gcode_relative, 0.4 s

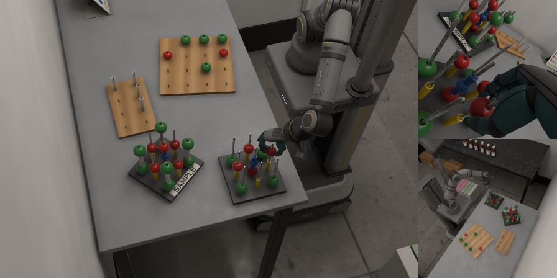R 310 337 130, -1 2 -100, 76 -65 -2, 25, tips 13 19 104, 18 57 106, 3 57 106. Base. Camera 718 1083 1484, -15 -52 -84, -96 27 1

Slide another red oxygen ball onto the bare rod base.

G91 G1 X-0.5 Y-0.5 Z-17.4 A0.0 B0.0 C0.0 S10.6
